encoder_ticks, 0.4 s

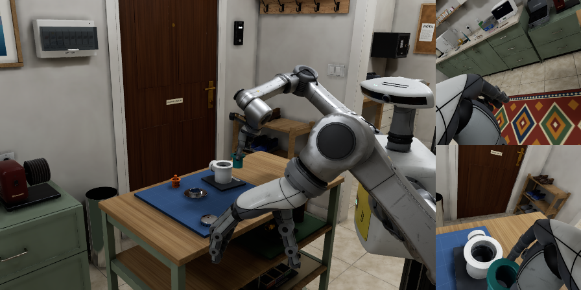R joints 113 71 -98 114 -98 102 -32, 541 -298 1028, 28 4 -96, 10 -100 -1, 32, tips 13 17 134, 16 83 135, 7 48 68, -11 46 61. L joints -22 88 68 119 99 -97 25, 382 552 1156, 0 0 -100, -100 0 0, 104, tips 9 10 133, 25 -112 135, 7 -113 135, -11 -113 131. Torso joints 606. Camera 342 1088 1511, 19 -93 -30, -98 -20 2
3330,2860,938,3344,937,3209,1689,32,13,17,134,16,83,135,7,48,68,-11,46,61,1802,3052,2819,3404,3171,941,2327,104,9,10,133,25,-112,135,7,-113,135,-11,-113,131,606

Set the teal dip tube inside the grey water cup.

3305,2899,910,3230,866,3126,1521,17,14,32,132,17,69,133,7,48,68,-11,47,60,1801,3050,2819,3405,3170,941,2325,104,9,10,133,25,-112,135,7,-113,135,-11,-113,131,607
